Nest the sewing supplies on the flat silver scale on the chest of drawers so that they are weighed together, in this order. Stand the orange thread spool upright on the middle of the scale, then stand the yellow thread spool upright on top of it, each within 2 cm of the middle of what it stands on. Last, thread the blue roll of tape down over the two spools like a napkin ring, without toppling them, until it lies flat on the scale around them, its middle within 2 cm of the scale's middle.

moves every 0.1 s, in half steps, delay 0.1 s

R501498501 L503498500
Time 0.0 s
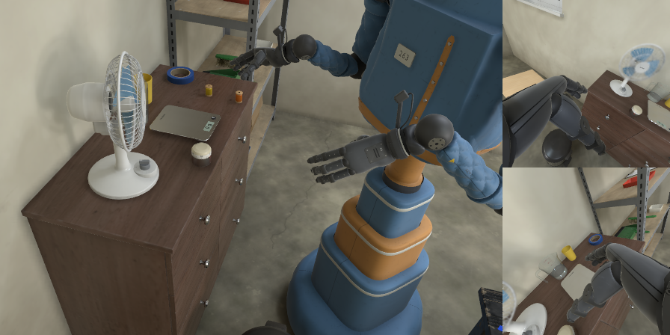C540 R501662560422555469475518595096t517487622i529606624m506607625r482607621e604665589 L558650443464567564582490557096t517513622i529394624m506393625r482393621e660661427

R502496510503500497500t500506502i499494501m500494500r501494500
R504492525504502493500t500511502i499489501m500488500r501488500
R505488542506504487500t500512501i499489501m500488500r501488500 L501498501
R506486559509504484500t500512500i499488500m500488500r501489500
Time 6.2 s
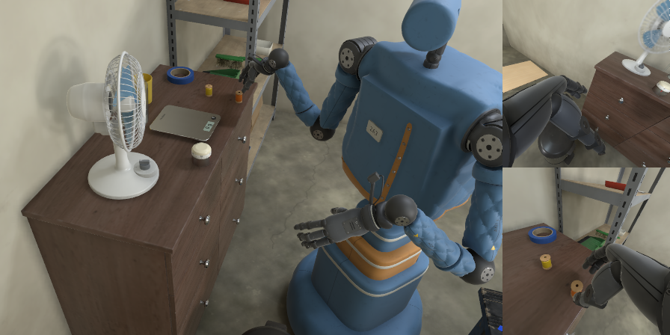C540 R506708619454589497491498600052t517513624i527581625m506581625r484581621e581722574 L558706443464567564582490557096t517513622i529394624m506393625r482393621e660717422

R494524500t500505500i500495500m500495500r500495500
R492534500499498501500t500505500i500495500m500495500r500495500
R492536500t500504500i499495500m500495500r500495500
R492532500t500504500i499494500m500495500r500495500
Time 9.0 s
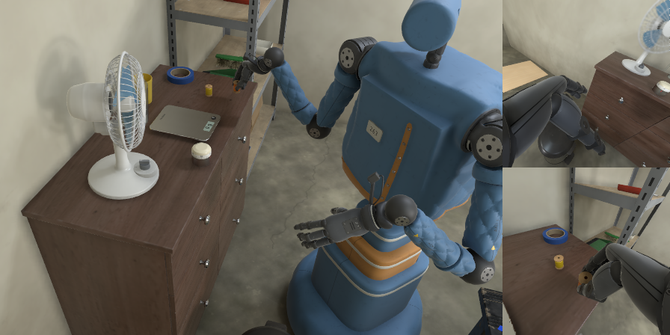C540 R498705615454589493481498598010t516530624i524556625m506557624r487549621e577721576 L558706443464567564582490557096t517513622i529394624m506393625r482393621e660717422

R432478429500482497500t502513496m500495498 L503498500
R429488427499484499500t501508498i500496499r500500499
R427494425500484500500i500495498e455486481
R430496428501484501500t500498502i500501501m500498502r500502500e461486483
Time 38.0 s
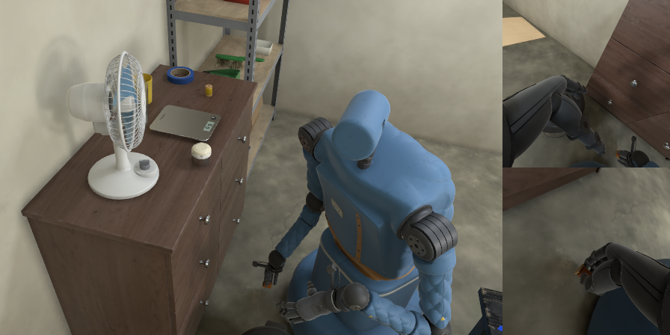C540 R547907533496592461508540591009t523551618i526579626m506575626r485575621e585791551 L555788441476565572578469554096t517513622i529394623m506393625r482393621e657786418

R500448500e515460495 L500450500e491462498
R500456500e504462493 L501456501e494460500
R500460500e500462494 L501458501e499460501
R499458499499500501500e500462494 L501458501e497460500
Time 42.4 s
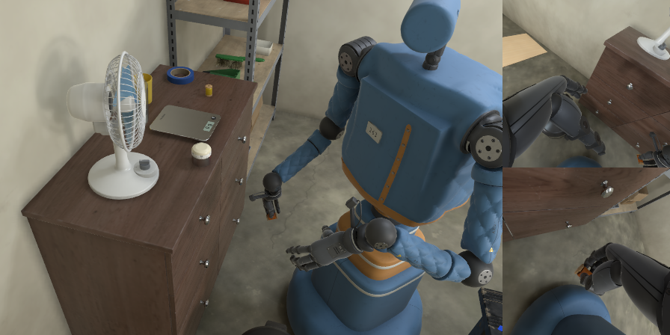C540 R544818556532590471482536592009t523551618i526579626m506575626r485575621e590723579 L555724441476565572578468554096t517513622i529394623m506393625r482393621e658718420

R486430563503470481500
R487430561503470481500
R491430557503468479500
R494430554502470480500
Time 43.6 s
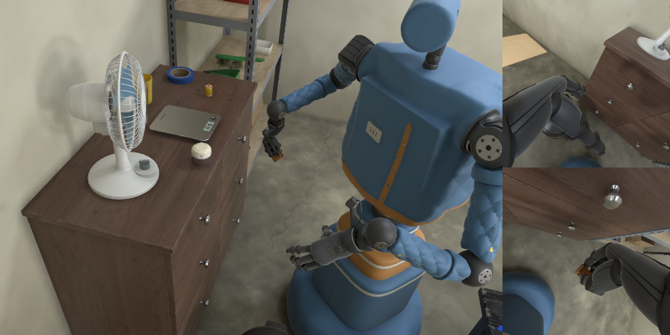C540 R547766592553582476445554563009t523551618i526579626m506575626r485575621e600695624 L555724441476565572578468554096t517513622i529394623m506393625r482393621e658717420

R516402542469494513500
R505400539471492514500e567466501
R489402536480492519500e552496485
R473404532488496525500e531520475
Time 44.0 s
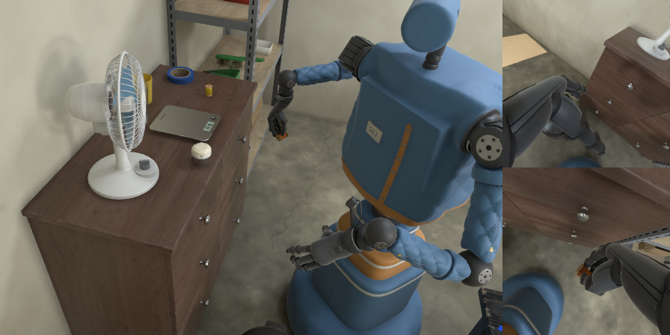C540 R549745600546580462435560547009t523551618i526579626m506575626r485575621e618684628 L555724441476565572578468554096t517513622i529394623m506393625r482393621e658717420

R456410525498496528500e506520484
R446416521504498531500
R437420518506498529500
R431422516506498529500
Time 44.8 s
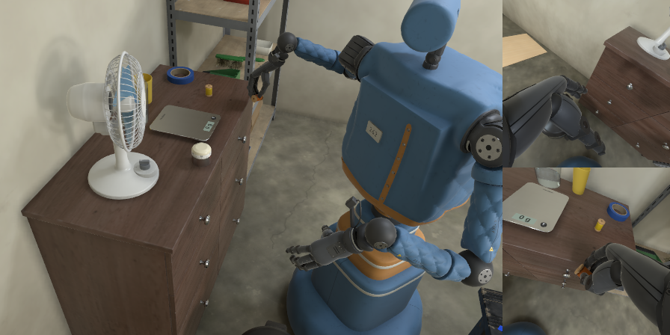C540 R521710608509594468413523544009t523551618i526579626m506575626r485575621e612686628 L555724441476565572578468554096t517513622i529394623m506393625r482393621e658717420

R424446509510488525500
R425458508512482516500
R427474503513474506500
R429488500516470501500
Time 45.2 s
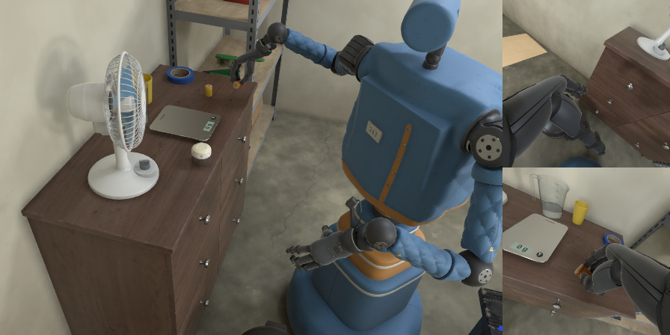C540 R503700611497597476406506534009t523551618i526579626m506575626r485575621e599684631 L555724441476565572578468554096t517513622i529394623m506393625r482393621e658717420

R433496499517468496500
R436502496517468496500
R439506496515468498500
R442510496515468498500e441458506
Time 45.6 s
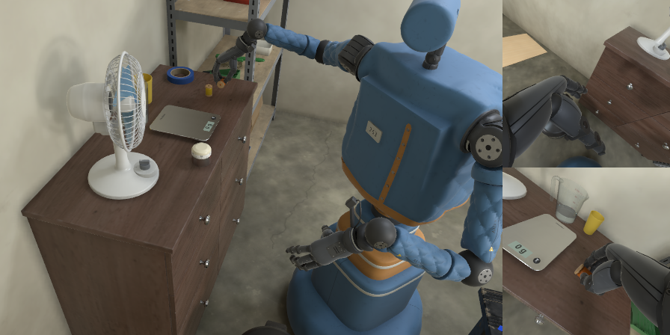C540 R488700611505599488401506511009t523551618i526579626m506575626r485575621e583676635 L555724441476565572578468554096t517513622i529394624m506393625r482393621e658717420

R446514497515470498500e443456503
R449520497515472498500
R452536497508484500500
R455552496
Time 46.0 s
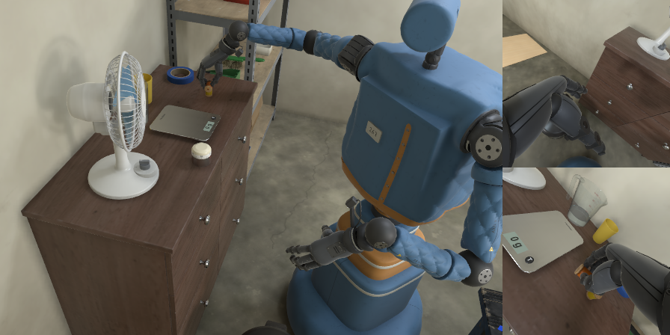C540 R476705610509600500401509490009t523551618i526579626m506575626r485575621e571667635 L555724441476565572578468554096t517513622i529394623m506393625r482393621e658717420

R466552496
R479542497
R490530499
R497520500
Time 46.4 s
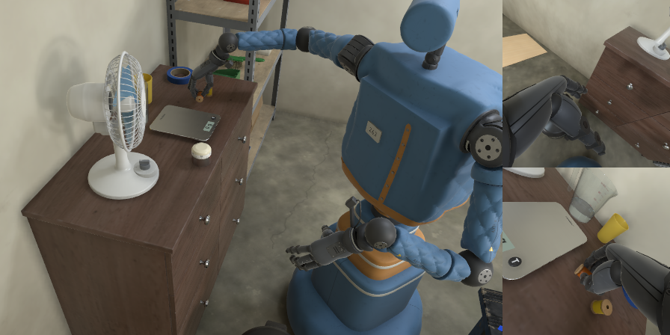C540 R469716610509600501401509490009t523551618i526579626m506575626r485575621e564664634 L555724441476565572578468554096t517513622i529394623m506393625r482393621e658717420

R501512499
R503508497
R503506497
R503506500
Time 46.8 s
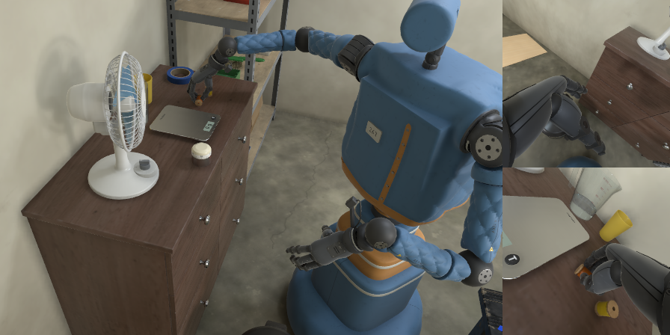C540 R468720610509600500401509490009t523551618i526579626m506575626r485575621e563664633 L555724441476565572578468554096t517513622i529394623m506393625r482393621e658717420

R503504500
hold
R503498500
hold
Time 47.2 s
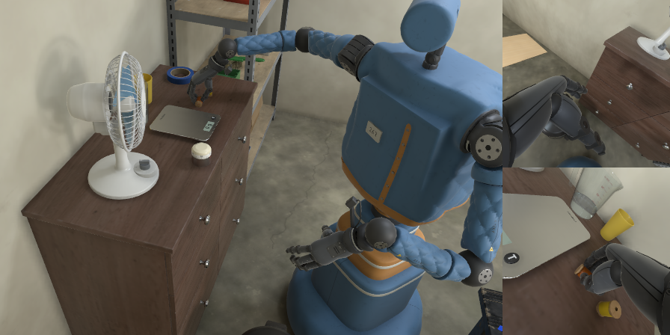C540 R468721610508600500401508490009t523551618i526579626m506575626r485575621e563664633 L555724441476565572578468554096t517513622i529394623m506393625r482393621e658717420

hold
Rt500504498i500499500m500498499
Rt498491504i501506501m500503500r500494498
Rt496468508i501513501m500511501r501481487
Rt496452507i502523498m500518501r502466464
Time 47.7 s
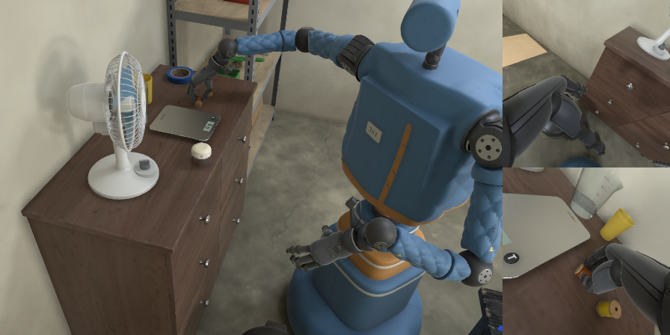C540 R468721610508600500401508490011t522550618i527580626m506576625r485574621e563664633 L555724441476565572578468554096t517513622i529394623m506393625r482393621e658717420

Rt497454503i502521497m500523500r502472456
Rt498466497m500518499r501486465
R503496500500498500500t499479496m500514498
Rt499489497r500499493
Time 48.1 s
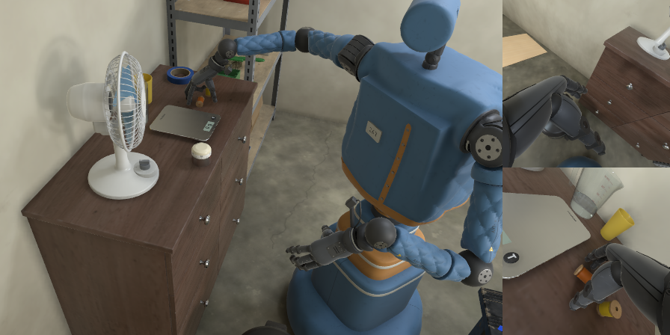C540 R468721610508600500401508490088t518498625i529605624m506600626r487540576e563664633 L555724441476565572578468554096t517513622i529394623m506393625r482393621e658717420

Rr500501495
R501494496504502501500t500506501i500495501m500496499r500501496
R500494494513504504500t500505502m500495500e492484500
R498494493520506505500t500503501i499493501m500495500
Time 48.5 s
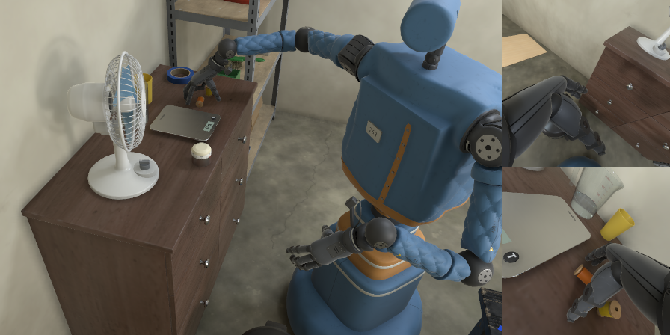C540 R468721610508600501401508490096t517489623i529605624m506606625r487540568e562664633 L555724441476565572578468554096t517513622i529394623m506393625r482393621e658717420

R497494492526508504500t500505500i499494500m500495500
R495496490529508504500i499494500m500495500
R495498490529508507500t500505500i500495500m500495500
R495500490529508507500t499504500i499494500m500495500
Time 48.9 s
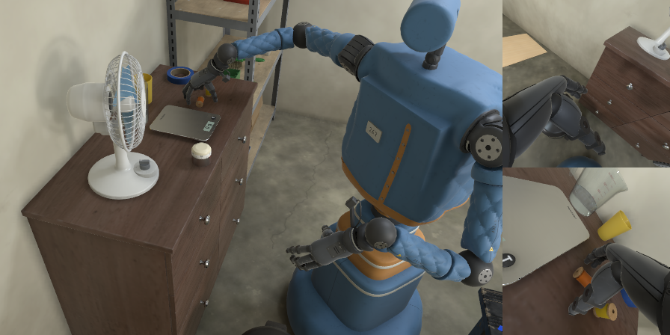C540 R466721609506598519400507497084t517497624i528596625m506599624r487540567e559659633 L555724441476565572578468554096t517513622i529394623m506393625r482393621e658717420

R495500490527508506500t499505500i499494500m500495500
R497500492526508504500i499495500m500495500
R500500497523508505500t500504500i499494500m500495500
R501498499516504504500t500504500i499494500m500495500
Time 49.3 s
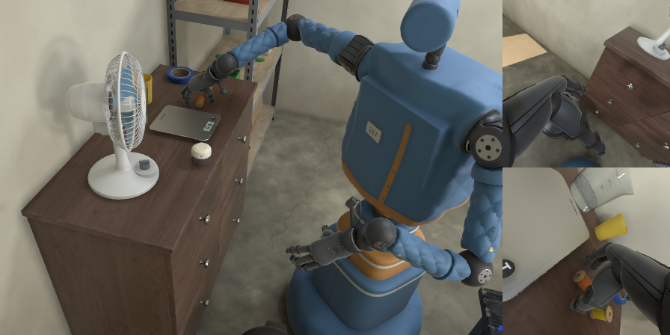C540 R465722608503592539400502504073t517502624i527589625m506593624r487540567e550651629 L555724441476565572578468554096t517513622i529394623m506393625r482393621e658717420

Rt500504500i499495500m500495500
R504496498501500501500t500504500i500495500m500495500
Rt500504500i500495500m500495500
R503496500t500504500i500495500m500495500
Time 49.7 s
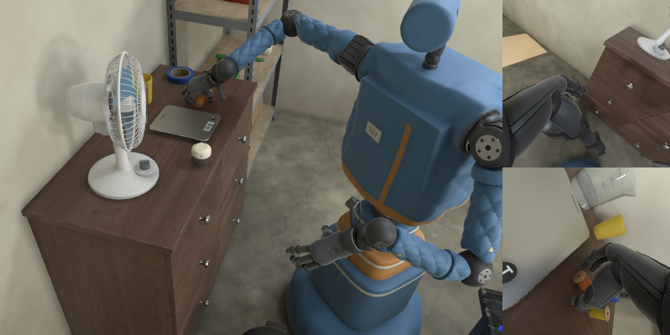C540 R465722608503589545400500506062t517506624i527582625m506587624r487540567e547647627 L555724441476565572578468554096t517513622i529394624m506393625r482393621e658717420

Rt500504500i500495500m500495500
Rt500504500i500495500m500495500
Rt500504500i500495500m500495500
Rt500504500i500495500m500495500
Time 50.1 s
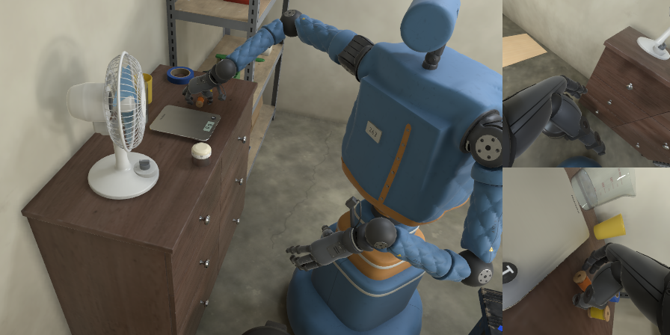C540 R465722608503589545400500506051t517511624i526576625m506581625r487540567e547647627 L555724441476565572578468554096t517513622i529394623m506393625r482393621e658717420

R506494500t500504500i500495500m500495500
Rt500505500i500495500m500495500
R506496500t500505500i500495500m500495500
Rt500505500i500495500m500495500
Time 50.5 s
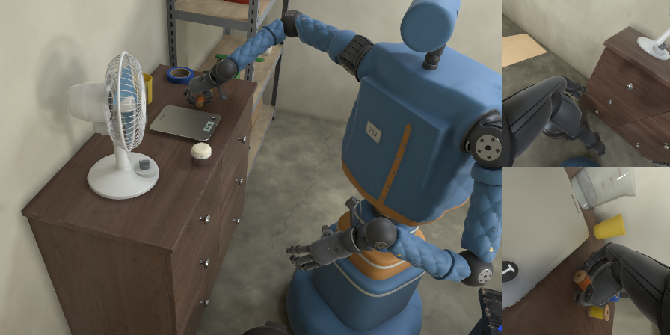C540 R465722608503589545400500506040t517516624i526570625m506574625r487540567e547648628 L555724441476565572578468554096t517513622i529394623m506393625r482393621e658717420

Rt500505500i500495500m500495500
Rt500505500i500495500m500495500
Rt500505500i500495500m500495500
Rt500505500i500495500m500495500
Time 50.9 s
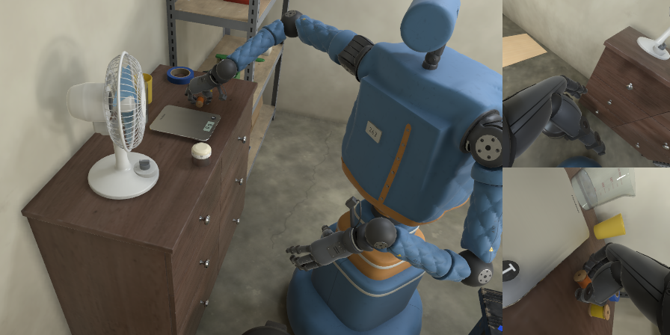C540 R465722608503589545400500506028t517521624i525564625m506568625r487540567e548648628 L555724441476565572578468554096t517513622i529394623m506393625r482393621e658717420

Rt500505500i500495500m500495500
Rt500505500i500495500m500495500
Rt500505500i499495500m500495500
Rt500501500i500499500m500495500
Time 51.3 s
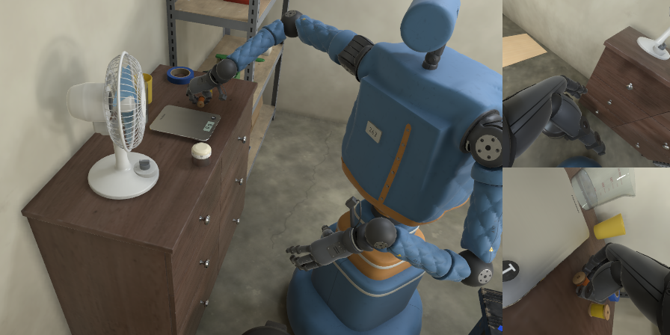C540 R465722608503589545400500506016t517527624i524558625m506562625r487540567e548648628 L555724441476565572578468554096t517513622i529394623m506393625r482393621e658717420

Rm500495500
Rm500495500
Rt500505499i500497499m500499499
Rt501510498i500495499m500498499r500500498
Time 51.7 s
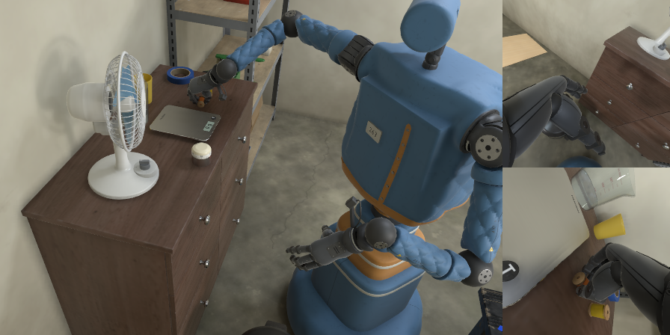C540 R465722608503589545400500506014t517527624i524558625m506557625r487540567e548648628 L555724441476565572578468554096t517513622i529394623m506393625r482393621e658717420

Rt501515496i499493497m500497497r500500497
Rt502516496i499492497m500494497r500500497
Ri499491497r500500497
Rr500500497
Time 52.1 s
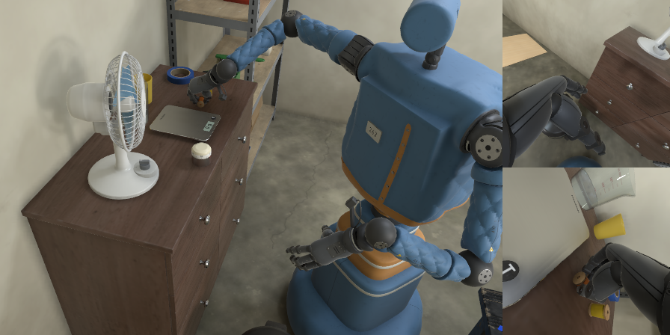C540 R465722608503589545400500506011t516529624i524557625m506557624r487540564e548648628 L555724441476565572578468554096t517513622i529394624m506393625r482393621e658717420

R503492500r500500497
R503486500r500500497
R503478500496502502500
R504470501489506506500r500501497
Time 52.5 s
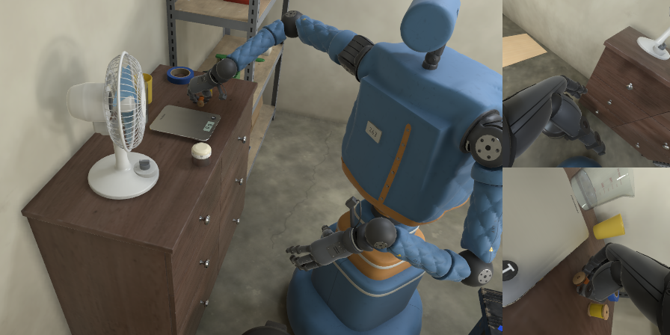C540 R465721608503589546400500506011t516529624i524557625m506557624r487540561e548648628 L555724441476565572578468554096t517513622i529394623m506393625r482393621e658717420

R504464504482508511500
R503456503475510512500
R504454504471514514500r500501499
R504454501471514517500e536534511
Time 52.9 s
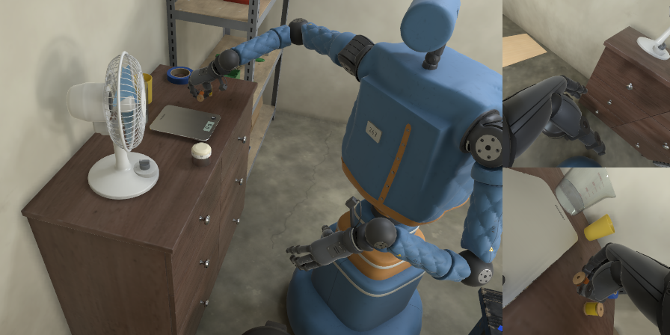C540 R465714608499594533401495512011t516529624i524557625m506557624r487541558e556657632 L555724441476565572578468554096t517513622i529394623m506393625r482393621e658717420

R504454498472514515500e529528507
R503454494471514514500e521526503
R501458487471512514500
R499464480472512515500
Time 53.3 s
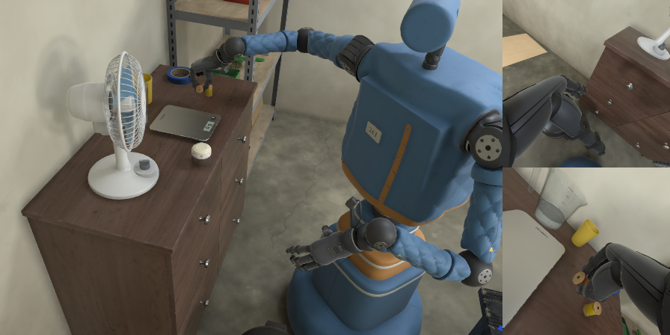C540 R465705607490599512404487525011t516529624i524557625m506557624r487542557e563665633 L555724441476565572578468554096t517513622i529394623m506393625r482393621e658718420

R497470473471514517500
R496478469470514516500
R496484463471514514500
R496490463472512515500
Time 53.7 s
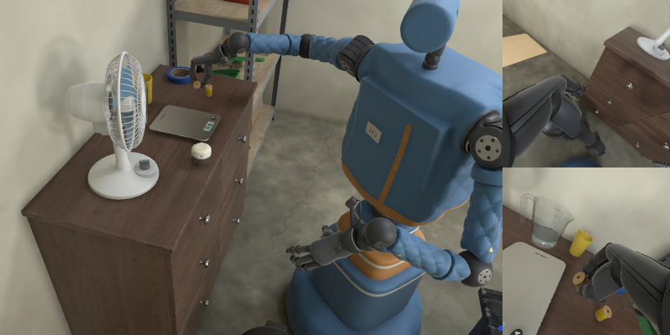C540 R464699601478597491409483538011t516529624i524557625m506557624r487542557e565670632 L555724441476565572578468554096t517513622i529394623m506393625r482393621e658718420

R496494463471512517500
R497500462470514516500
R495500461470514516500e504528487
R494502462471512517500e504530484
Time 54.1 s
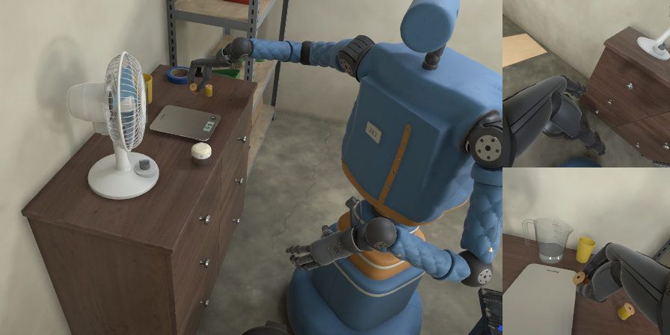C540 R462698592466590473415483550011t516529624i524557625m506557624r487542557e566677630 L555724441476565572578468554096t517513622i529394623m506393625r482393621e658718420

R496504463472514515500
R496508463472514515500
R496510463471512517500
R497516465470512516500
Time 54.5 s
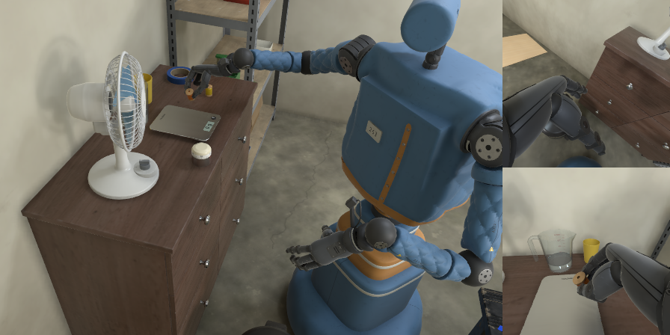C540 R459699583452578459423485562011t516529624i524557625m506557624r487542557e568685626 L555724441476565572578468554096t517513622i529394623m506393625r482393621e658717420

R499522469470514516500
R499530475471514517500e522564452
R501534482472512515500
R502534489471512514500
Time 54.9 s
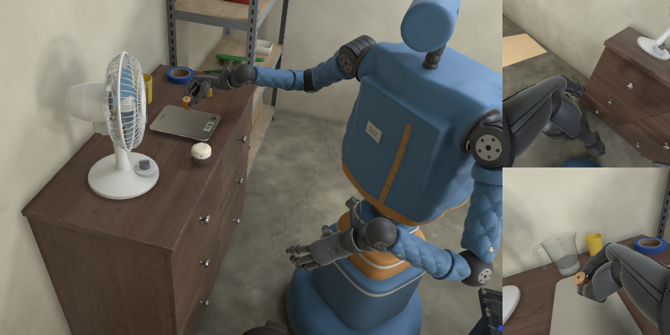C540 R458704576439561449431492572011t516529624i524557625m506557624r487542557e572699616 L555724441476565572578468554096t517513622i529394623m506393625r482393621e658717420

R504528493478510512500
R504520496488506508500
R503512497494504503500
R501504499
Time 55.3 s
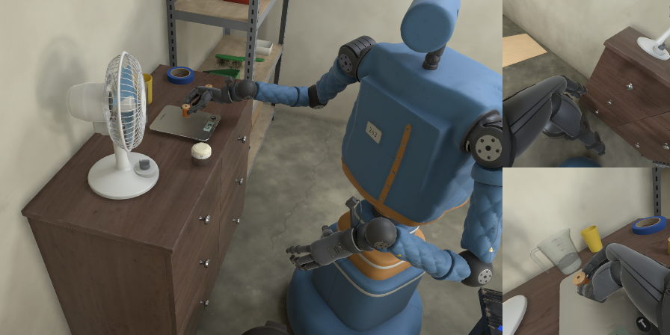C540 R457710574431546445437499578011t516529624i524557625m506557624r487542557e578709607 L555724441476565572578468554096t517513622i529394623m506393625r482393621e658717420

R503500500
hold
hold
R501502501497500500500
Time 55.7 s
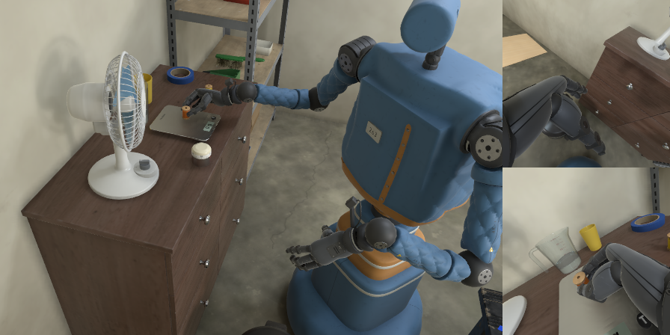C540 R457711574430546445438499578011t516529624i524557625m506557624r487542557e578710606 L555724441476565572578468554096t517513622i529394623m506393625r482393621e658717420

R500506500
R500510500497500500500
R501510501497500500500
R501508501496500502500
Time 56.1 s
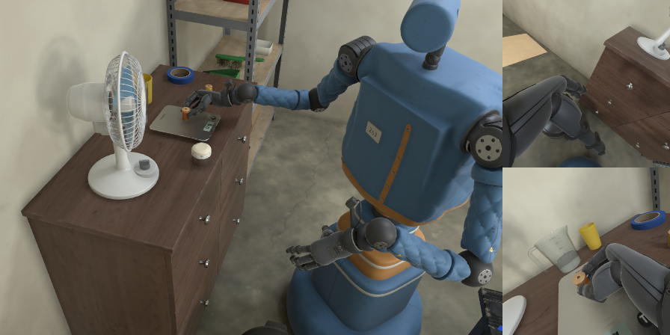C540 R457713574430545444438500578011t516529624i524557625m506557624r487542557e578711605 L555724441476565572578468554096t517513622i529394623m506393625r482393621e658717420

R501504501496500502500
R501502501497500500500
R503502500
hold
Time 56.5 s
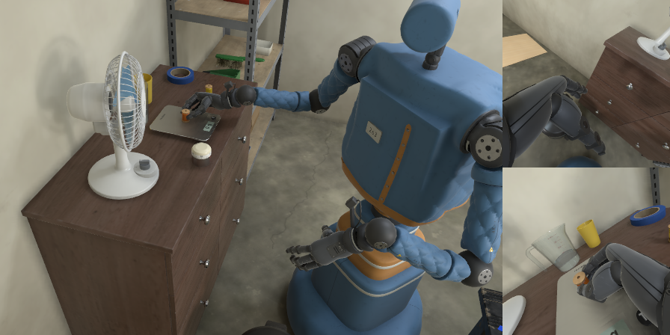C540 R457715574430543443438502578011t516529624i524557625m506557624r487542557e579711604 L555724441476565572578468554096t517513622i529394623m506393625r482393621e658717420

hold
hold
Rt501508498i500495498m500498499
R500496500499498501500t500499500i500499500m500499500
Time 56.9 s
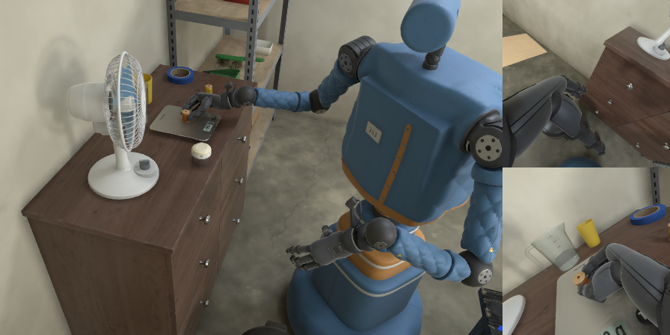C540 R457716574430543443438502578011t516529624i524557625m506557624r487542557e579711604 L555724441476565572578468554096t517513622i529394623m506393625r482393621e658717420

Ri500501500m500501500
R503496500500498500500t500499500i500502500m500502500
Rt500499500i500503500m500503500
R503496500500496500500t500498500i500503500m500503500
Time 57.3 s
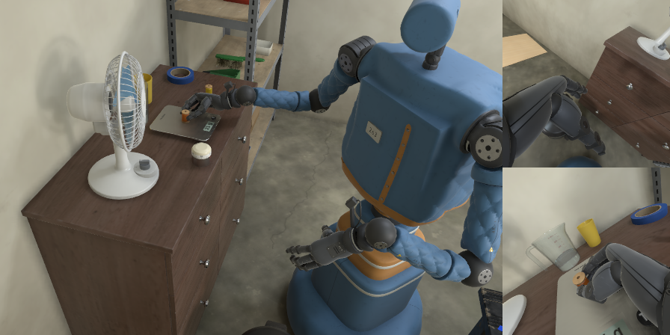C540 R457715574431542442437503577014t516527624i524558625m506558624r487542557e579711605 L555724441476565572578468554096t517513622i529394623m506393625r482393621e658717420

R501496501t500493500i501511500m500510500r500499503
R501496501500498500500t501488499i501515499m500515500r500499505
R503496500500498500500t501485499i502517499m500518500r500498506
R503494500t500490500i501513500m500513500r500500506
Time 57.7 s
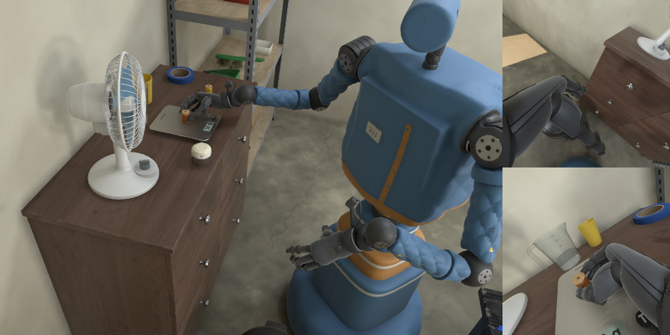C540 R457715574432543441435503576031t516521624i525568625m506568624r487541560e579710606 L555724441476565572578468554096t517513622i529394623m506393625r482393621e658717420

R503484500t500496500r500500504
R503468500501502499500r500500503e488488513
R504448504505506491500t500501500
R508436515508512485500
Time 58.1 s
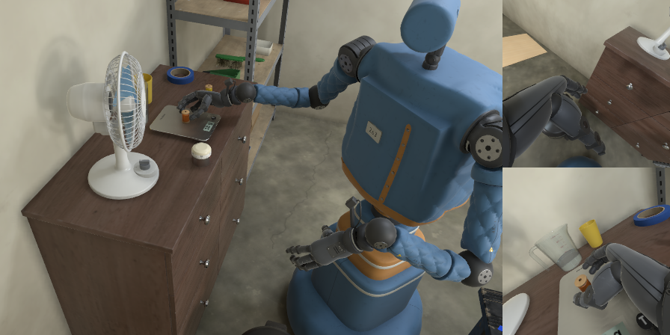C540 R457712574432543441435503576053t517512623i527581625m506581624r487540566e578708608 L555724441476565572578468554096t517513622i529394623m506393625r482393621e658717420

R519440544509518484500
R527452574512520481500
R534468590512520478500
R535482595512520478500e509466538
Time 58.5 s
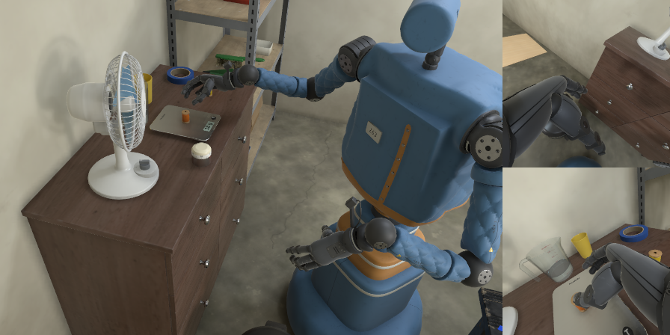C540 R460701584432555452445505584052t517512623i527581625m506581624r487540567e575703614 L555724441476565572578468554096t517513622i529394623m506393625r482393621e658718420

R535490595512520478500e513470533
R535492595512520478500e513474528
R535496595512520478500e511476524
R534498593513522480500e510478522
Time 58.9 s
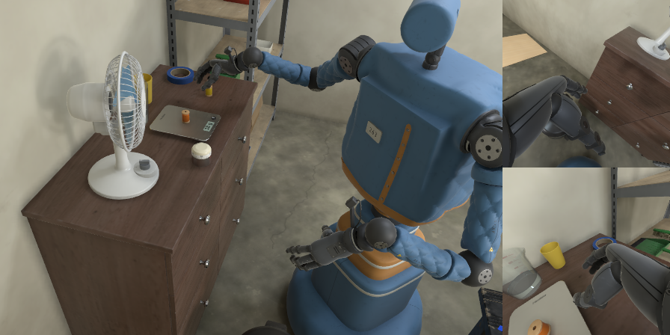C540 R468699605436570468459505591052t517512623i527581625m506581624r487540567e578696621 L555724441476565572578468554096t517513622i529394623m506393625r482393621e658717420

R531508585513522480500e505480518
R526522570512520478500e499484513
R518530549510520480500e490486508
R510530528511518483500e482488505
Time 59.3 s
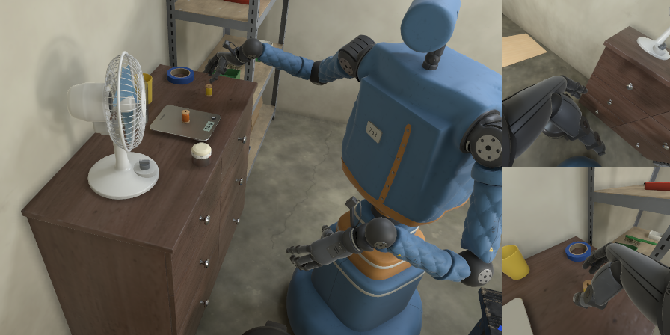C540 R475703624445582484475502597052t517512623i527581625m506581624r487540567e579692625 L555724441476565572578468554096t517513622i529394623m506393625r482393621e658717420

R506520514508512488500
R504510504505506494500
hold
R503498500500502500500
